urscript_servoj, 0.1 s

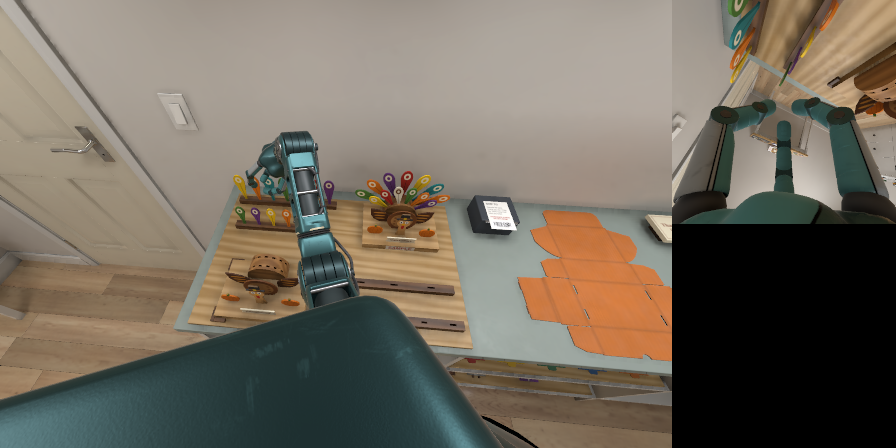R joints -88 48 72 11 -69 -146, 9 641 225, -52 24 -82, -38 -92 -2, 22, tips 0 -20 153, 17 10 153, -17 10 153. Torso joints 726. Base. Head 73 54. Camera 51 71 762, 17 57 -80, 96 -29 0
servoj([-1.5293, 0.8445, 1.2577, 0.1981, -1.2129, -2.5524])
rq_move(216)
set_thumb([0.000, -0.020, 0.153])
set_index([0.017, 0.010, 0.153])
set_middle([-0.017, 0.010, 0.153])
set_torso([0.726])
set_base([0.000, 0.000, 0.0000])
set_head([1.2804, 0.9351])

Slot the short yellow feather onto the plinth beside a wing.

servoj([-1.5295, 0.8528, 1.2656, 0.1968, -1.2285, -2.5490])
rq_move(217)
set_index([0.017, 0.009, 0.153])
set_torso([0.700])
